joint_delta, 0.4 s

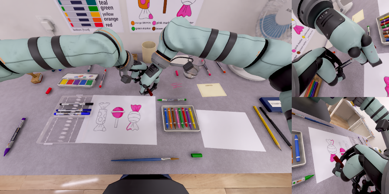R joints 110 49 -73 92 152 -86 -39, 519 -11 71, 1 1 -100, -58 81 0, 0, tips 18 31 89, 16 48 92, 5 38 53. L joints 111 58 -75 109 96 -65 51, 578 20 71, -2 -1 -100, -67 74 1, 0, tips 10 -32 89, 16 -46 91, 6 -38 53. Torso joints 64. Base. Head 0 33. Camera 290 0 386, 55 0 -84, 0 -100 0

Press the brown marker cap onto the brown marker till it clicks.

R500521496529453565557500t499520487i505478483m500500500 L497500504504504505480500t509480487i506521481m500500500 B500500500
